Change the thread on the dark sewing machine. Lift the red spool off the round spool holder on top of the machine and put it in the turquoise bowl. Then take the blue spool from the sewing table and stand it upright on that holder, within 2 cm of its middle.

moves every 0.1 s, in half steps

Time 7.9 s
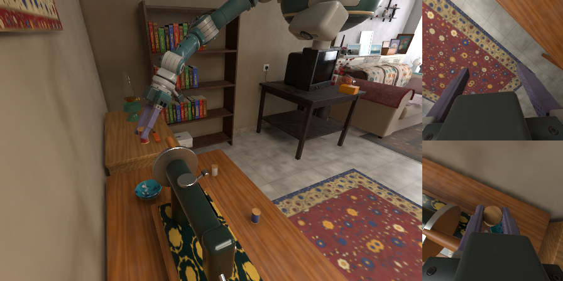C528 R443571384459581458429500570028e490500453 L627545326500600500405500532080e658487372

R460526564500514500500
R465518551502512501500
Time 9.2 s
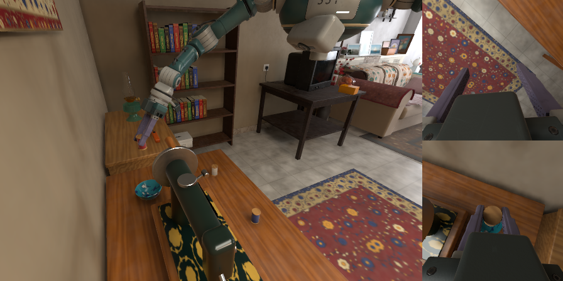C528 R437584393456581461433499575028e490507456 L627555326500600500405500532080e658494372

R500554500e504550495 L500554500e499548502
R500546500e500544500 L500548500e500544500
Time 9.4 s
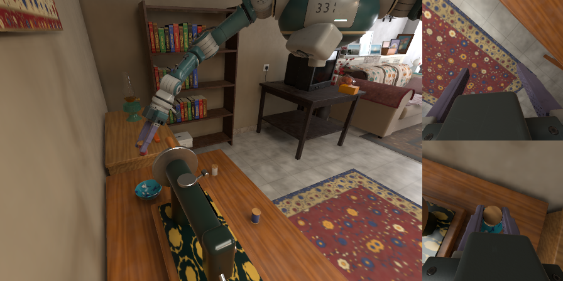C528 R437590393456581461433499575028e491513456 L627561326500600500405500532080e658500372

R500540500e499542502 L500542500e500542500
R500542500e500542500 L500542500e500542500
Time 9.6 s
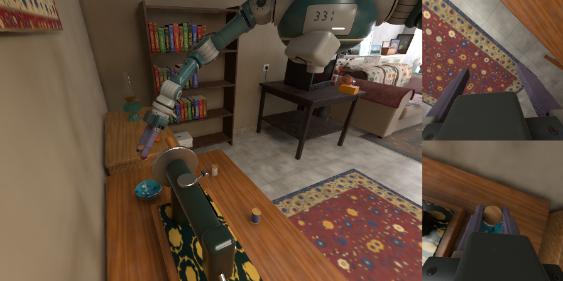C528 R437594393456581461433499575028e491517456 L627565326500600500405500532080e658504372

R500542500e499540502 L500540500e500542500
R500544500e500544500 L500544500e500544500
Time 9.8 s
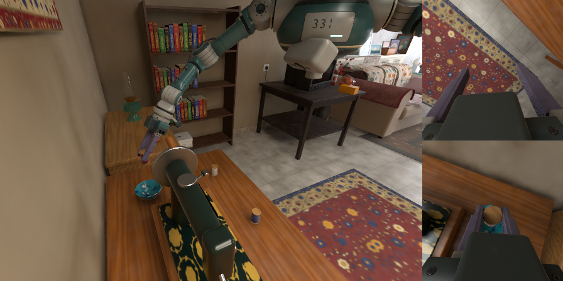C528 R437599393456581461434499575028e491522456 L627570326500600500405500532080e658509372

R500542500e499544502 L500542500e500544500
R500546500e502544501 L500544500e500544500
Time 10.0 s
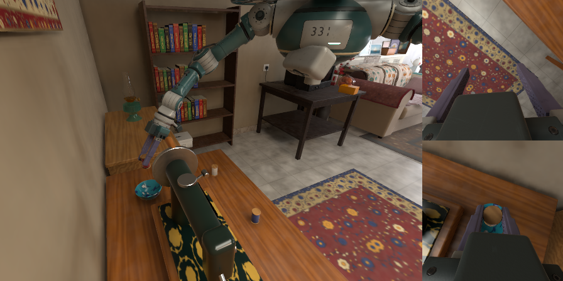C528 R437603393456581461433499575028e491526456 L627574326500600500405500532080e658513372

R498544499e500544500 L500544500e500544500
R500542500498500499500e499542502 L500542500e500544500
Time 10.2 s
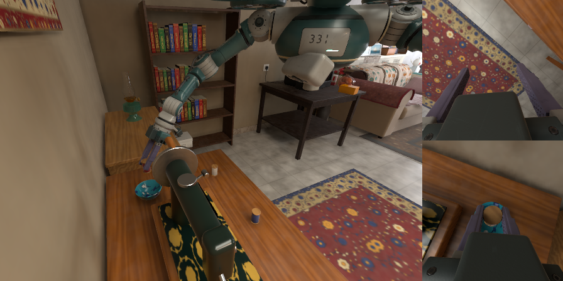C528 R437608393456581461433499575028e491531456 L627579326500600500405500532080e658518372

R500544500e499544502 L500544500e500544500
R500544500e500544500 L500544500e500544500
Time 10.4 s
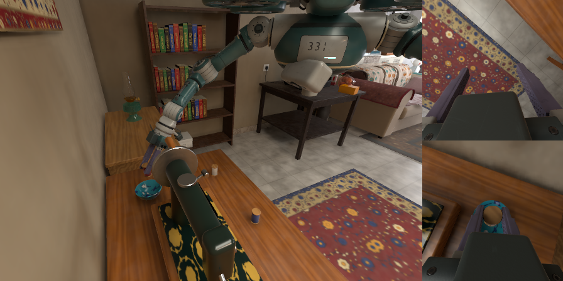C528 R437613393456581461433500575028e491536456 L627584326500600500405500532080e658523372

R500544500e500544500 L500542500e500544500
R500542500e500544500 L500542500e500544500
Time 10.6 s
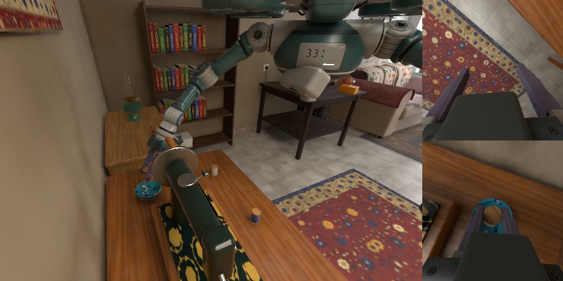C528 R437618393456581461433500575028e491540456 L627588326500600500405500532080e658528372

R500540500e499542502 L500542500e500542500
R500534500e497538503 L500534500e501538498
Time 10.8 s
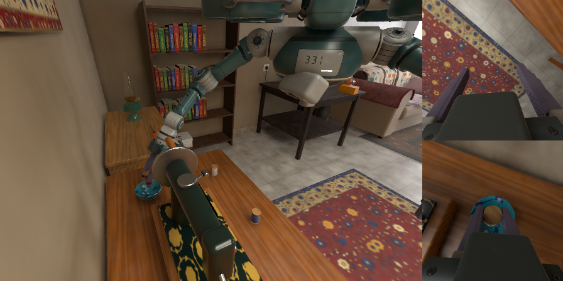C528 R437622393456581461433500575028e491545456 L627593326500600500405500532080e658532372

R500524500e495530507 L500524500e503532499
R500512500e496516505 L500512500
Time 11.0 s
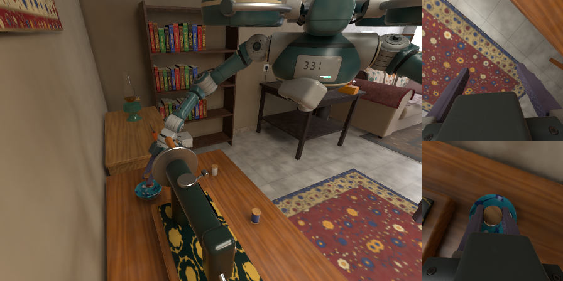C528 R437624393456581461433500575028e490548457 L627595326500600500405500532080e658536372

R500504500
hold
L500502500
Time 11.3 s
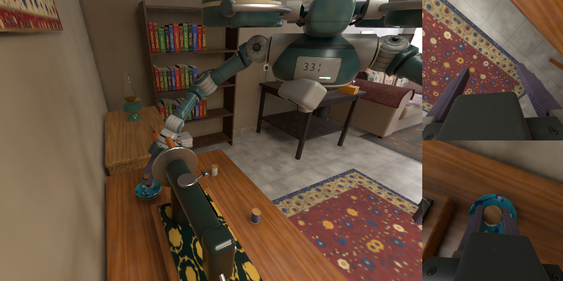C528 R437624393456581461433500575028e490549457 L627595326500600500405500532080e658536372

hold
hold
R500514500
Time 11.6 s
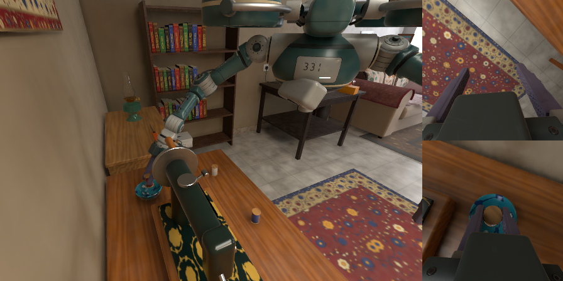C528 R437624393456581461433500575028e490549457 L627595326500600500405500532080e658536372

R499536502
R499550504
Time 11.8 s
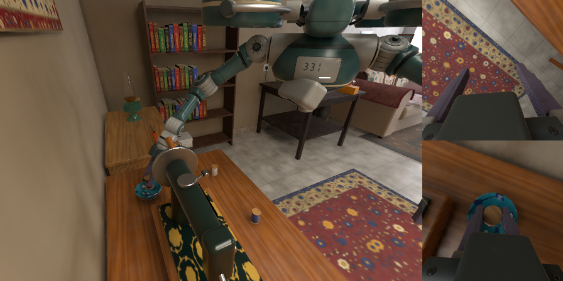C528 R436627393456581461433500575028e491551455 L627595326500600500405500532080e658536372

R499550504
R499540502
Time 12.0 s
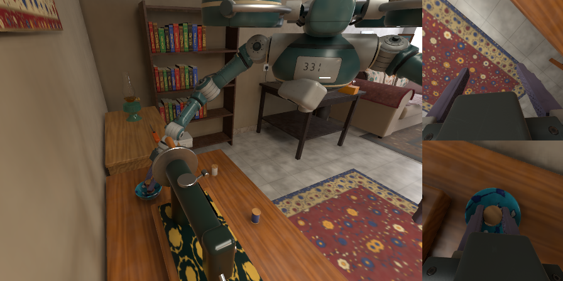C528 R436633393456581461433500575028e493553451 L627595326500600500405500532080e658536372

R499530502500500500514
R499516502
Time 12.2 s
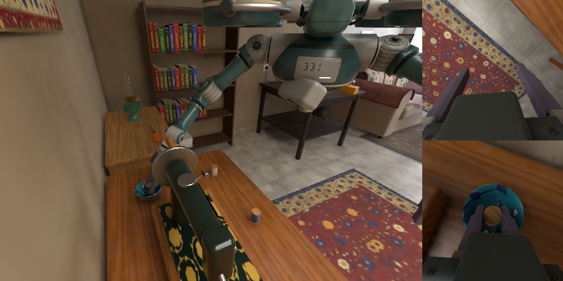C528 R436636393456581460433500575028e495555448 L627595326500600500405500532080e658536372

hold
hold
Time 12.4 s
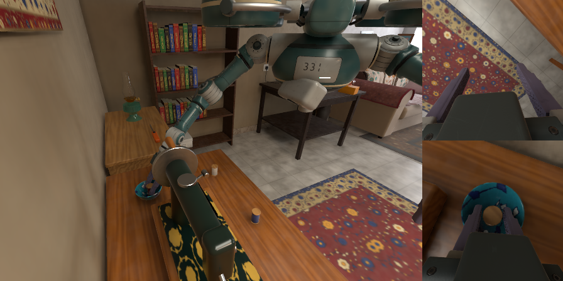C528 R436637393456581460433500575040e495555448 L627595326500600500405500532080e658536372

hold
hold
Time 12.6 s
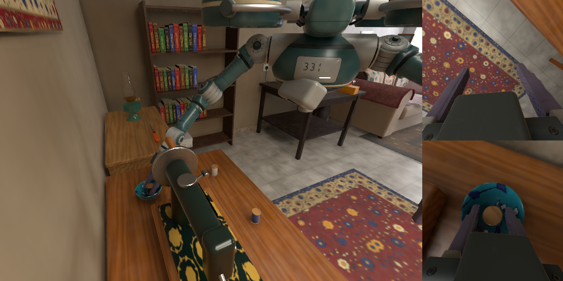C528 R436637393456581460433500575042e495555448 L627595326500600500405500532080e658536372

R500480500
R504458500502500501520
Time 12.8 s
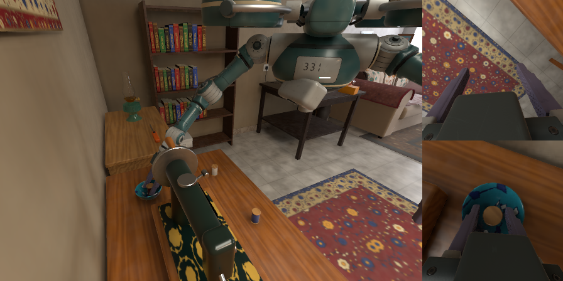C528 R436635393456581460433500575042e494554449 L627595326500600500405500532080e658536372

R527448498502492501500
R557450492500484500500
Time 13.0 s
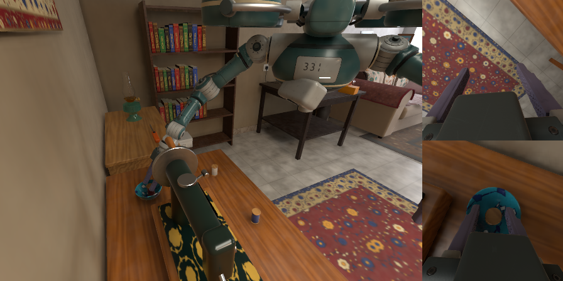C528 R438629393456581460432499573047e492552455 L627595326500600500405500532080e658536372

R583466490501476498500
R600480485501472498500
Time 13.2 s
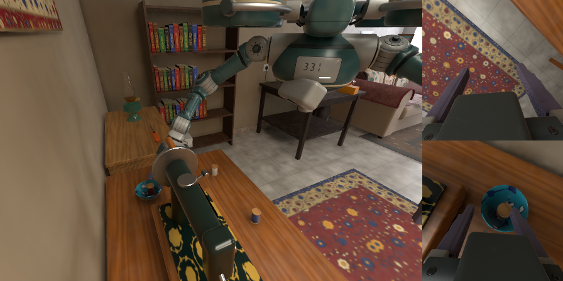C528 R447625392460581457426499567062e490549462 L627595326500600500405500532080e658536372

R607490484501472498500
R611492485501472498500
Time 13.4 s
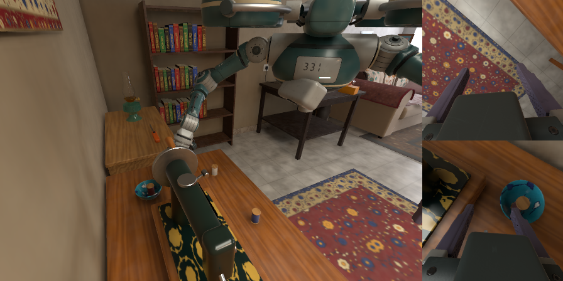C528 R458624390465581454420499560062e490548465 L627595326500600500405500532080e658536372

R609494485503472499500
R610496483503472497500
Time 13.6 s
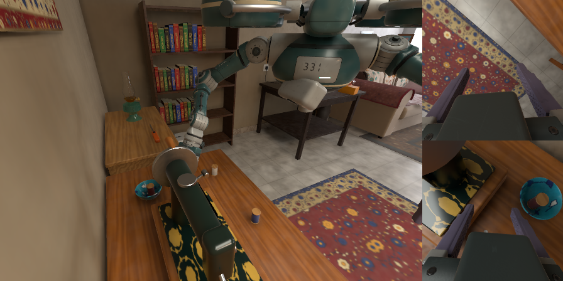C528 R469623389469582451414498551062e491548467 L627595326500600500405500532080e658536372

R609498480501472496500
R608498482501472498500
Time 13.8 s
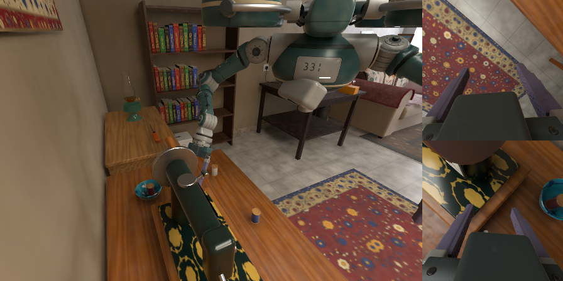C528 R481622387475582449409499543062e492550468 L627595326500600500405500532080e658536372

R609498480501470498500e512518492
R607500479503470499500e513520484
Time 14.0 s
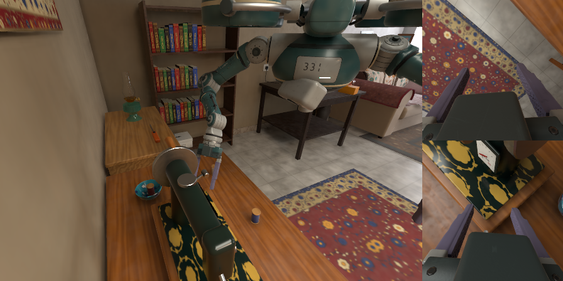C528 R492622385481583447405499533062e494552467 L627595326500600500405500532080e658536372

R606500477503472499500e519528479
R608502478501472498500e524532477
